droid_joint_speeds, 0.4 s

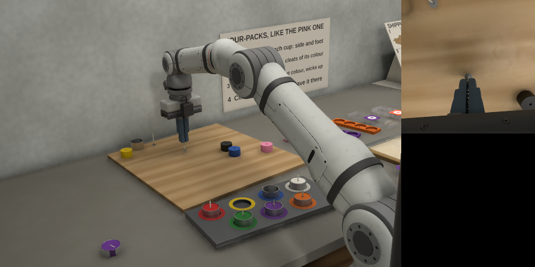R joints 3 55 46 0 79 -3, 779 -38 61, 0 0 -100, -1 -100 0, 1. Torso joints 351. Base. Camera -315 558 529, 81 -48 -35, -53 -84 -6

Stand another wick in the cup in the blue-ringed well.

[0.01, -0.15, 0.06, 0.00, 0.08, -0.01, 0.96, 0.000, 0.000, 0.000, 0.000]
